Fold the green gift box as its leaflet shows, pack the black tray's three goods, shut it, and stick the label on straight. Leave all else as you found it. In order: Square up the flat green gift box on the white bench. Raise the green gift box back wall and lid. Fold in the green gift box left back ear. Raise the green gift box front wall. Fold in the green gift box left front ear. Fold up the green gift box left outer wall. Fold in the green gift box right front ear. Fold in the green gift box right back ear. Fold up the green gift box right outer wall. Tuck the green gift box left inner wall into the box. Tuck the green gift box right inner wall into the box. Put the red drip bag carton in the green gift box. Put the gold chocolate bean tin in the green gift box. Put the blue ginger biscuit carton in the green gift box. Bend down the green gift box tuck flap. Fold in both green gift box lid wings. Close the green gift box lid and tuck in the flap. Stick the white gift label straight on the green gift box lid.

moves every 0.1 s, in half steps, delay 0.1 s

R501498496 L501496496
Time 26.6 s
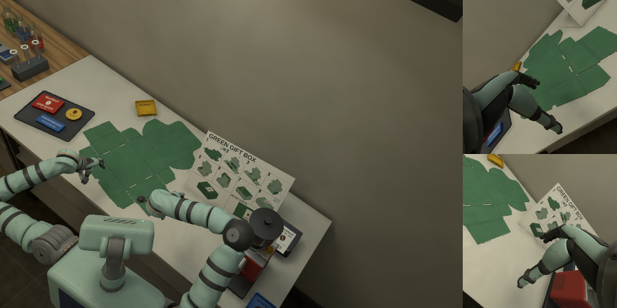C550 R505807426500600500550500586081t513490603i518589604m503590605e554738369 L424829468500600500449500414081t513510603i518411604m503411605e352803409

B500503500
B499509499
B499519498
R494496500 B498529497
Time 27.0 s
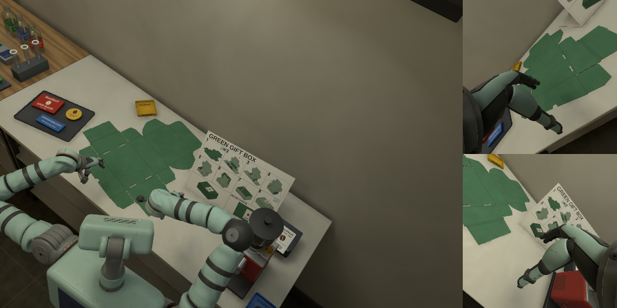C550 R503807427499600500551500586081t513490603i518589604m503590605e550738371 L422828469499600500449500414081t513510603i518411604m503411605e348803411

B497537495
B497545494
B497552494
B496557494
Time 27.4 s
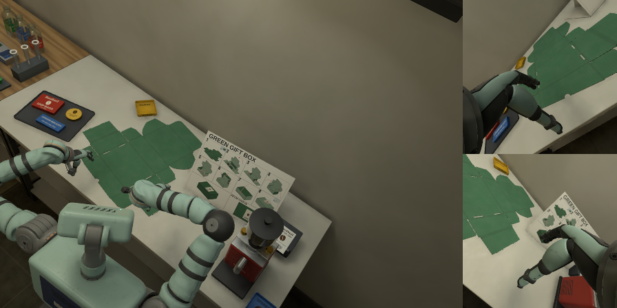C550 R486807436500600500552500585081t513490603i518589604m503590605e534738378 L406829479500600500448500415081t513510603i518411604m503411605e332803421

L498498499 B496562493
B496565493
B496567492
B495568492
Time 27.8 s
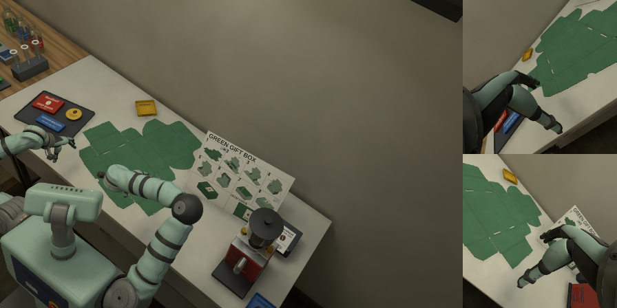C550 R463807448500600500554500584081t513490603i518589604m503590605e509738389 L384829493500600500446500416081t513510603i518411604m503411605e309803437

B495567492
B496564493
B496560493
B496555494
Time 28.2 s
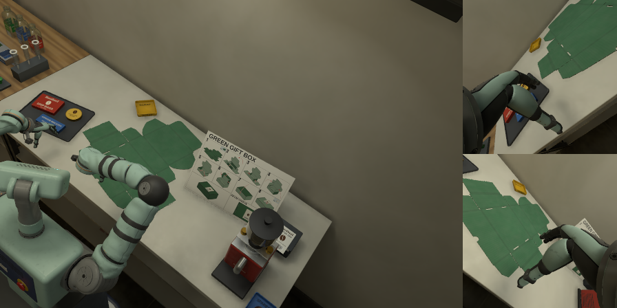C550 R439807461500600500556500583081t513490603i518589604m503590605e486738401 L362829508500600500444500417081t513510603i518411604m503411605e286802454

B497550495
B497543495
B498534496
B498525497
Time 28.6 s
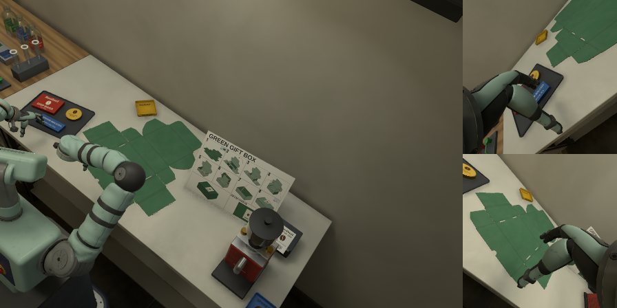C550 R424807471500600500557500582081t513490603i518589604m503590605e470738409 L347829518500600500443500418081t513510603i518411604m503411605e271802465

B499516498
B500507499
hold
hold
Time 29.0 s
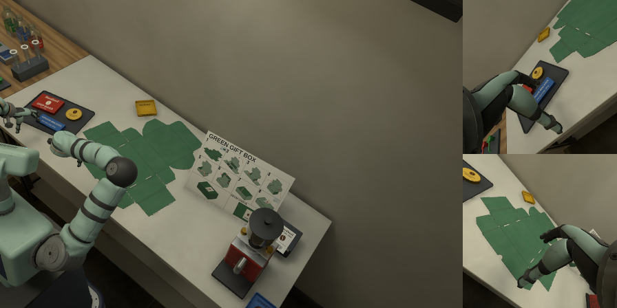C550 R421807472500600500557500582081t513490603i518589604m503590605e466738411 L345829520500600500442500418081t513510603i518411604m503411605e268802468

hold
hold
hold
hold
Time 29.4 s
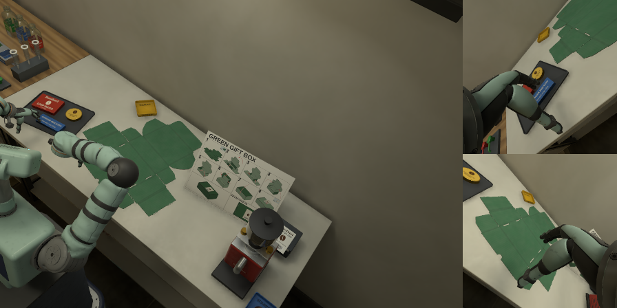C550 R421807472500600500557500582081t513490603i518589604m503590605e466738411 L344829520500600500442500418081t513510603i518411604m503411605e268803467

hold
hold
R499498496
R493504496498500508500
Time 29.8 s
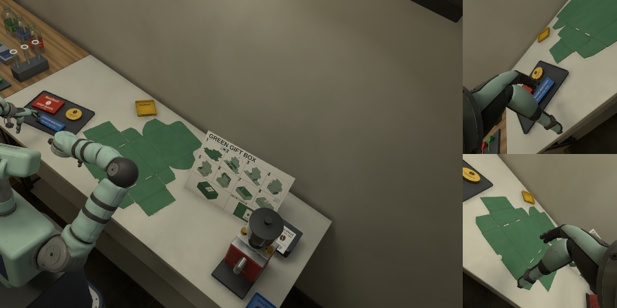C550 R421807472500600500557500582081t513490603i518589604m503590605e466738411 L345829520500600500442500418081t513510603i518411604m503411605e268802467

R479514492496502520500e510516507
R466524488494504534500e519522508
R451532483490506549500e528536512
R434532476487512565500e535550515
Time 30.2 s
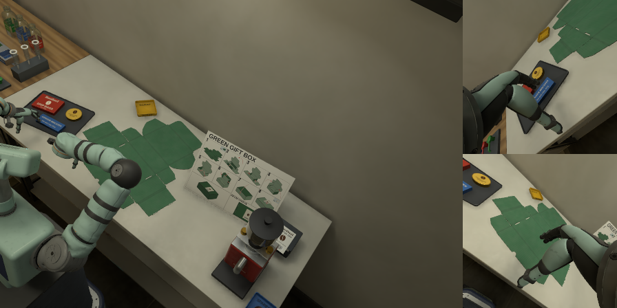C550 R413813470476597495557519580081t513490603i518589604m503590605e470743413 L344829520500600500442500418081t513510603i518411604m503411605e268802467

R419526472481518580500e542558512
R409512469475526593500e549574512
R407490470466536607500e552584507
R414462475455546618500e556596500
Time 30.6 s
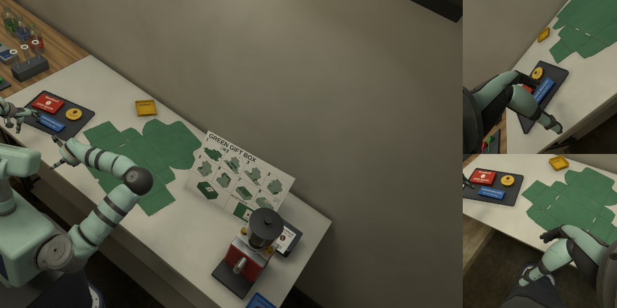C550 R392814464419558491542568561081t513490603i518589604m503590605e479758415 L345829520500600500442500418081t513510603i518411604m503411605e268803467

R433432488444552625500e556606494
R465410506434558631500e555610483
R505400526424562636500e552618474
R551404546417564640500
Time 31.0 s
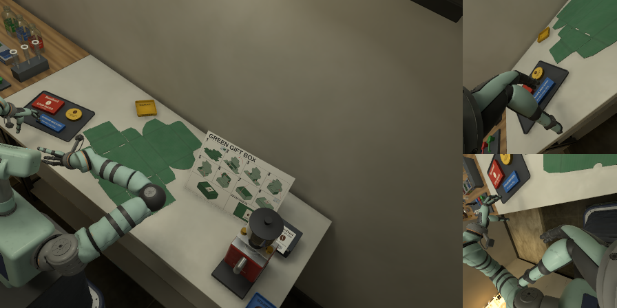C550 R383794467409470527472595513081t513490603i518589604m503590605e491779412 L345829520500600500442500418081t513510603i518411604m503411605e268803467

R598424562414564644500
R638458568414562644500e531624444
R667498562417560640500e523618436
R685538546424560638500e515610429
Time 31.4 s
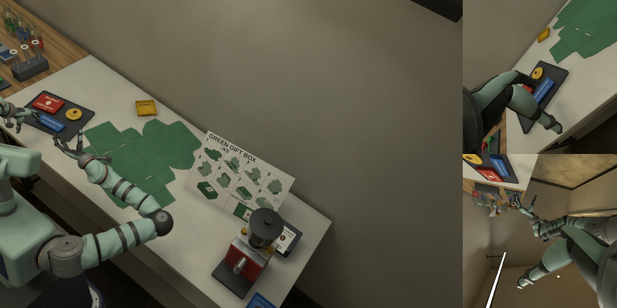C550 R413784484489450586403523501081t513490603i518589604m503590605e498804400 L345829520500600500442500418081t513510603i518411604m503411605e267803467

R686574526432562630500e507600427
R677600500442562620500e499588427
R659618476451562609500e495576426
R636622457458560594500e491564431
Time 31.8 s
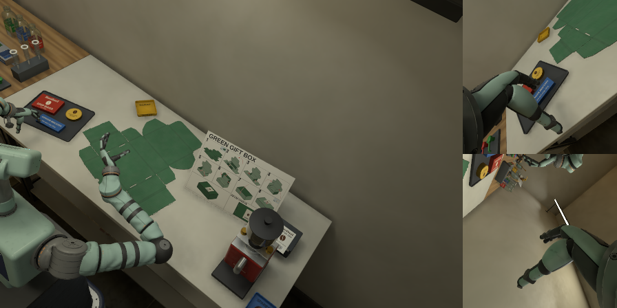C550 R449803486546505589422456543081t513490603i518589604m503590605e499818388 L345829520500600500442500418081t513510603i518411604m503411605e267803467

R613614444464556579500e489552438
R590604437471552564500e489542445
R568586439477546550500e488534455
R549566446483538537500e489526466
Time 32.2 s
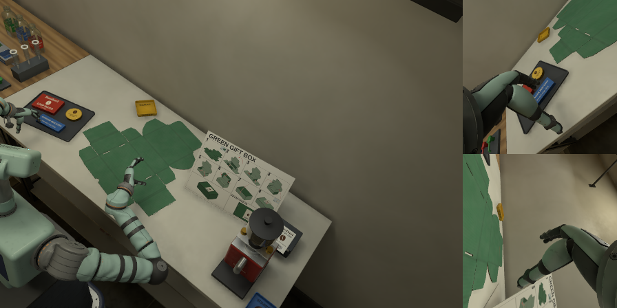C550 R474831472559558556482442579081t513490603i518589604m503590605e497831371 L345829520500600500442500418081t513510603i518411604m503411605e267803467

R533546458488528526500e493516475
R518528474492516514500
R508510488496508505500
hold
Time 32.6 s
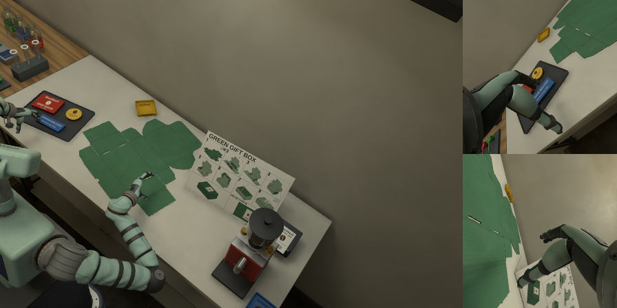C550 R479839466558569544500446584081t513490603i518589604m503590605e496833367 L345829520500600500442500418081t513510603i518411604m503411605e267803467

hold
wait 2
R499496496
R499494496
hold
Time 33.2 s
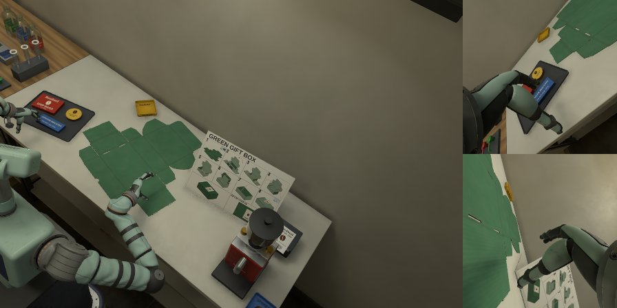C550 R479838466558569544501446584081t513490603i518589604m503590605e496834367 L345829520500600500442500418081t513510603i518411604m503411605e267803467

hold
R512496503491508516500t500501501i500499501m500498500 L528500510499506502500t500499501i500501501m500502500
R524494511482518532500t500507501i500493501m500493500 L558504523498510501500t500493501i500507501m500507500
R529492515479520537500i500492501m500498500e499494548 L572504532497512503500i500508501m500501500
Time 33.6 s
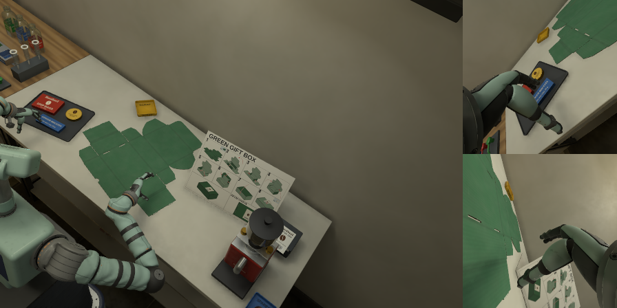C550 R479838466556573540505448585081t513490603i518589604m503589605e496834368 L347829521499600499441499419081t513510603i518411604m503411605e269800470

R529492515478520539500t500511503i500493502m500495501e500490548 L573504534497514503500t500489503i500507502m500505501e552436563
R530492513475522541500t500503500i500504499m500498500e498488549 L571502535498514501500t500497500i500496499m500502500e558496565
R533492514472526546500t500503500i500504498m500496500e496482557 L582502541498514501500t500497500i500496498m500504500e576562575
R539494518470530554500t500500499m500496499e496472562 L601506546497518503500t500500499m500504500
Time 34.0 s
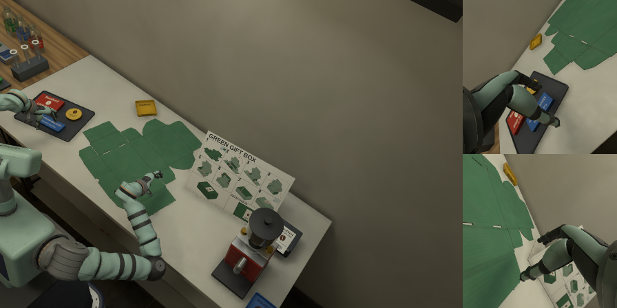C550 R486838469536592518532470590070t513499606i518579607m503584606e495832379 L362831529496600497434495425070t513501606i518421607m503416606e280790484

R544510521470530554500t500501499i500499499m500496500 L613508548497522503500t500500499i500500499m500504500
R546526522471526548500i500497500 L616506547499522504500i500503500
R536538513482518532500t500511501i500493501m500496500 L616506547499522504500t500489501i500507501m500503500
R524542505494508515500t500499500i500498500m500499500 L614508546499520504500t501474499i500516501m500508499
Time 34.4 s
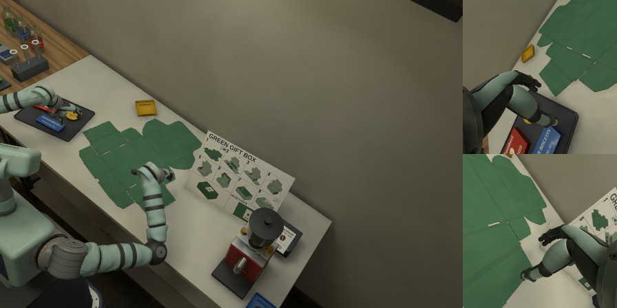C550 R495842474496599490557511582066t513501604i518580606m504579605e494826391 L388834541492599494423490438068t513500604i518420606m504421606e311807502

R510526501t500498500 L610514545499518504500t500499500i500499500m500501500
L604524543499516502500t500509499i500496499m500498500
L594536540499512502500
L582542534502508501500
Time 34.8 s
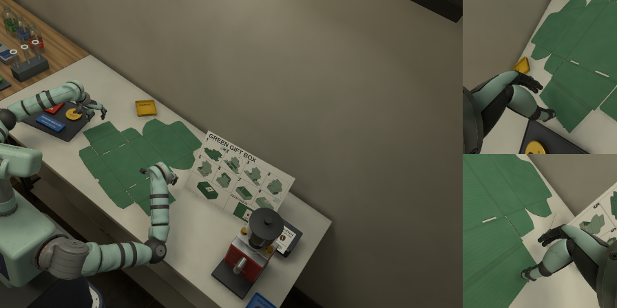C550 R497847474492599489558514580065t513501605i518579606m504578605e494828391 L411839552488599492416486448060t513495605i518423606m504422605e339809506

R499498498 L562540524
L542530514
L521514506
L504502499
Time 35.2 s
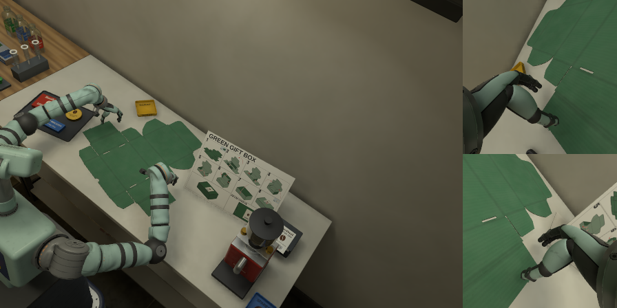C550 R497848474492599489558514580066t513500605i518579606m504578605e494828391 L422847557487599493414485450066t513500604i518421605m504421605e350809504

hold
L499498498500500500500
hold
hold
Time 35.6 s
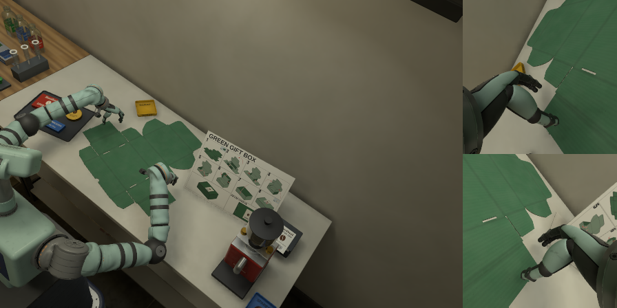C550 R497847474492599489558514580066t513500605i518579606m504578605e494828391 L423847558488599493414486450066t513500604i518421605m504421605e352810504

hold
hold
L497494497
R498494499 L495492496
hold
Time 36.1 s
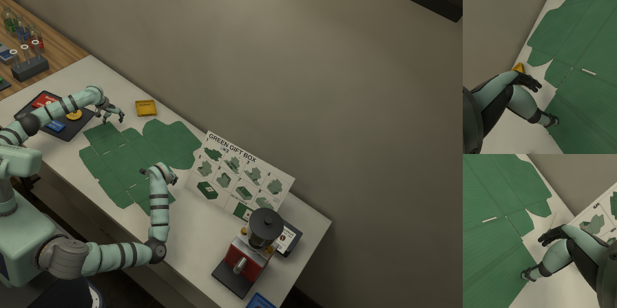C550 R497847474492599489558514580066t513500605i518579606m504578605e494828391 L423847558488599493414486450066t513500604i518421605m504421605e352810504

hold
hold
Re482520511 L499496496
Re460544524
Re447554532
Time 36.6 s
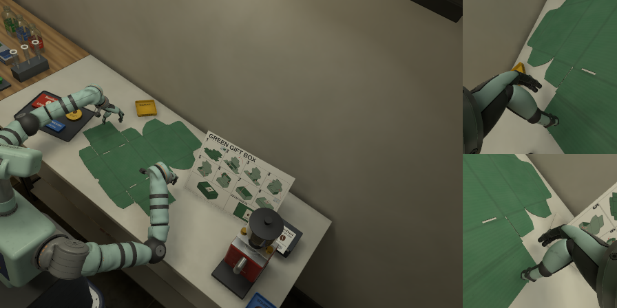C550 R497847474492599489558514580066t513500605i518579606m504578605e492829392 L423847557488599493414486450066t513500604i518421605m504421605e351809504

Re440550534
Re437544538
Re449528531
hold
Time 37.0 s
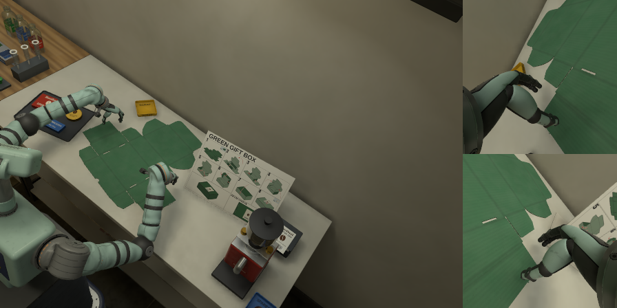C550 R497847474491599489558514580066t513500605i518579606m504578605e477842400 L423847557488599493414486450066t513500604i518421605m504421605e351810504

hold
hold
R499512496 L501514498
R501530496 L502530499
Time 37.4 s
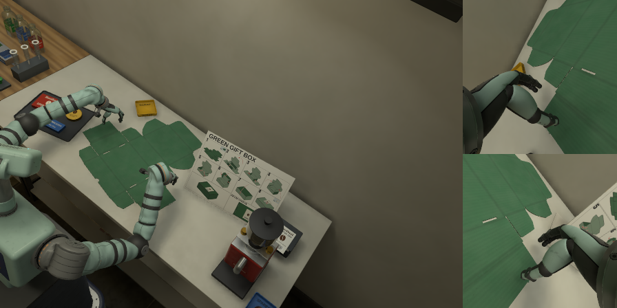C550 R497847474492599489558514580066t513500605i518579606m504578605e477842399 L423847557488599493414486450066t513500604i518421605m504421605e352810504

R501536496 L501536498
R501536496500502500500 L501536498
R501532496 L501532498
R499526498500500500500 L499526498
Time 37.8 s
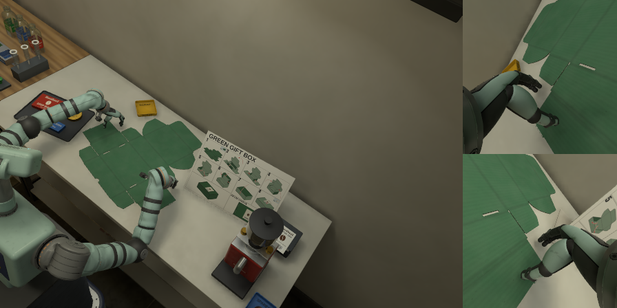C550 R497856474492599489558514580066t513500605i518579606m504578605e476845396 L424856558488599493414486451066t513500604i518421605m504421605e353814503

R499518498 L499518496
R499510498 L499512496
R499506498 L497506497
hold
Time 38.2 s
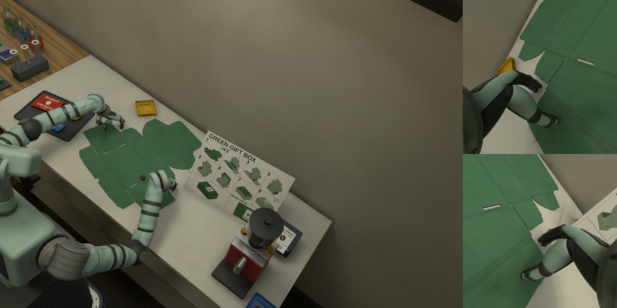C550 R497859474492599489558513580066t513500605i518579605m504579605e476846395 L424859558488599494414487450066t513500604i518421605m503421605e353815502

Ri500499500
hold
L499504498m500501501
R496502493m500501501 L500502487
R489500486i500499500 L497500476
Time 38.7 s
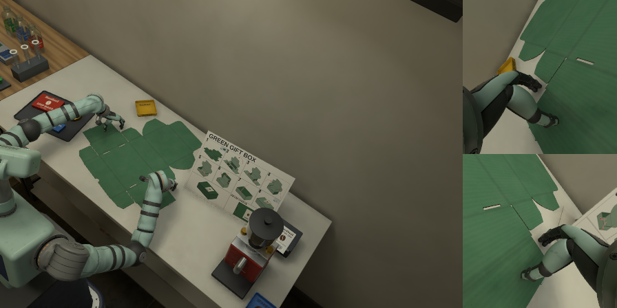C550 R497859474493599490558513580066t513500605i518579605m504579605e476846394 L424859557489599494414487450066t513500604i518421605m503421605e352815502

R488500476498498501500 L489500461498498501500
R491502466498496501500m500497501 L482500449498496501500m501501501
R492502456498494501500 L474500438499494502500
R492502450498492501500m500496501 L469502428498492501500
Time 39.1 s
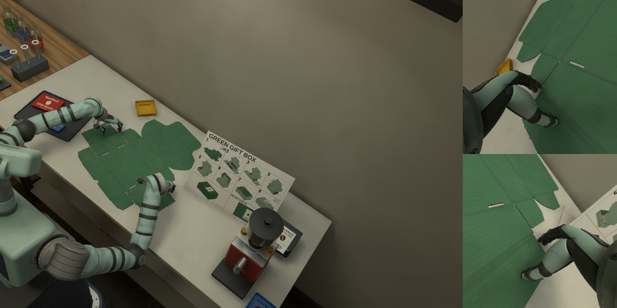C550 R495859469493599489557513581067t513500605i518578605m504582605e475850389 L421859549489599494415487448067t513500604i517421605m503420605e342820502

R489502445497490503500m499496501 L463502420498492501500m501502500
R488502440497490503500m499496501 L461502413497492503500
R487502438498490501500m499496500 L458502410497490503500
R485502439498490501500m500496500 L456500410497490503500
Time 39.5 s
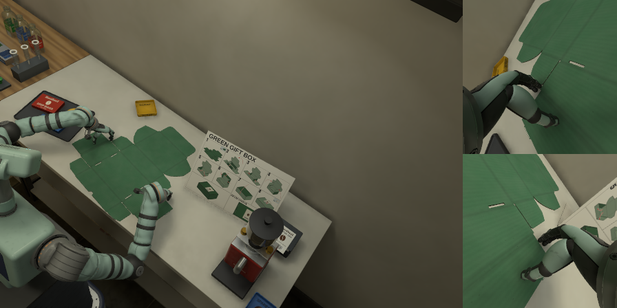C550 R493859457494599489551513585066t513500605i518578605m503580606e475854380 L414859532489599494419488443066t513500604i517421605m504421605e327823501

R482502442498490501500 L453500411498490501500
R481502444498490501500 L454500416498490501500i501501500
R480500448498490501500 L456500422495490503500
R480500455498492501500 L460500430495492503500
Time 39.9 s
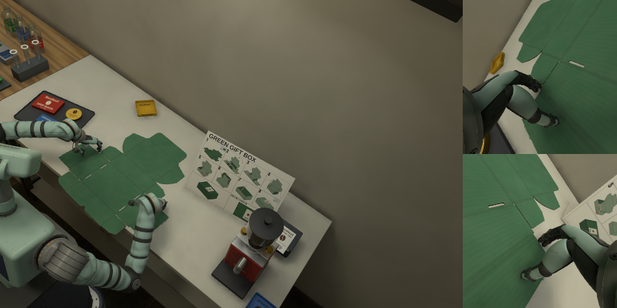C550 R489859445495599489544512589065t513500605i518578605m503577605e474856369 L404859514490599493424488436066t513500604i518421605m504422605e316822499

R484500464498494501500i501500500 L466500440498494501500
R486500471497494503500m500500501e493506481 L472502452498494501500e479506492
R491500483e494506492 L483500472
R496502493m500501500e499502498 Lm500501501
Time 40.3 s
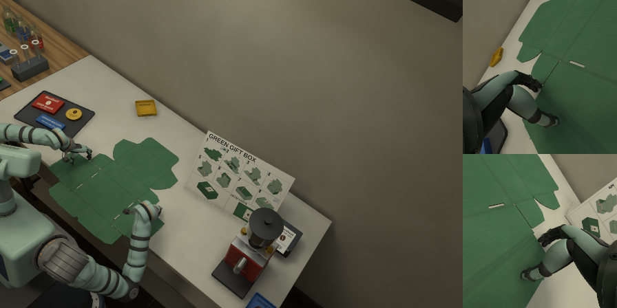C550 R486859438495599488540513591065t513500605i518579605m503578605e473857365 L398859502491599491427487433066t513500604i518422605m504421605e311822497

hold
Ri499500500m501500500 Li499500500m499501501
R499500498 L499500498499500502500
R499488498500500500500e541458475 L499488498e499476504
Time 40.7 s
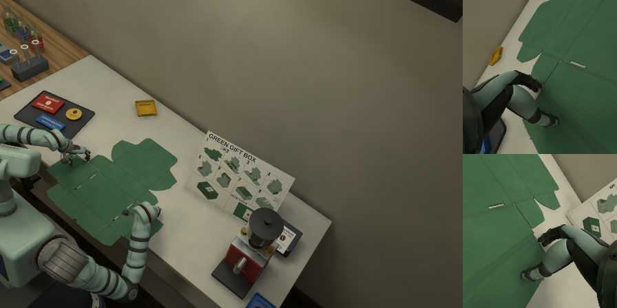C550 R485859438495599488540513591066t513500605i518579605m503578605e473857364 L397859502490599491427487433066t513500604i518422605m504422606e311822497

R498470499e577406450 L499470498500500500500e497444503
R499452498e581372451 L499452498m500500499e498426501
R499446496e570366462 L497448497e498428499
R499450496e557372471 L497450497e501434498
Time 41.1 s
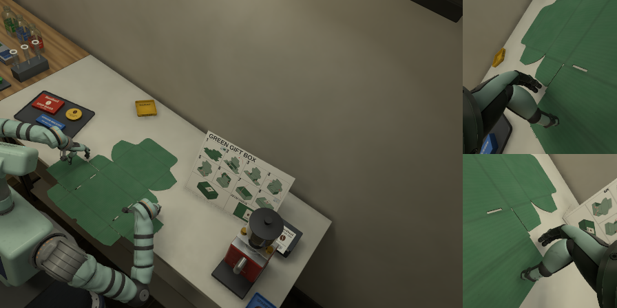C550 R485852438496599488540513591066t513500605i517579605m504578605e489833355 L397852502490599491427487433066t513500604i517421605m503422606e310808498

R501462498e542384479 L500462500m500499500e503444497
R500478500e530402484 L500478500e504458495
R500494500499500502500e521436492 L500494500e502480499
Re511474497
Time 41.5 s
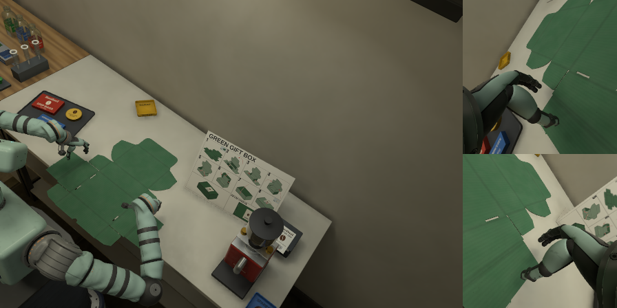C550 R485845438495599487540514591066t513500605i517579605m504578605e496812351 L397845502490599491427487433066t513500604i517422605m503421605e310799497

hold
L498496499500500500500
hold
Le503512497
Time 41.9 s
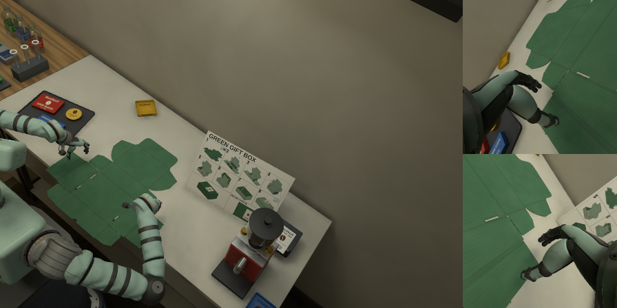C550 R486846438494599487540514591066t513500605i517579605m504578605e497811351 L397846502490599491427486433066t513500604i517422605m503421605e310799497

Le504544487
L499496498e508574473
Le514584467
Le520586460
